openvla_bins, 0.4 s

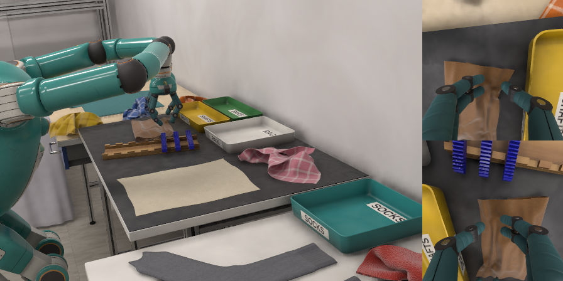R -151 -70 1757, 6 95 29, -95 14 -27, 26, tips 0 -22 145, 12 21 147, -12 21 147. L -182 -109 1923, -8 96 26, 97 1 26, 28, tips 0 24 145, 12 -22 147, -12 -22 146. Base. Camera 498, -8 -95 -30

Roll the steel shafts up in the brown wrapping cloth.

130 136 129 127 129 130 54 128 128 128 128 128 128 128 128 128 132 131 128 131 131 117 57 128 128 128 128 128 128 128 128 128 128 128 128
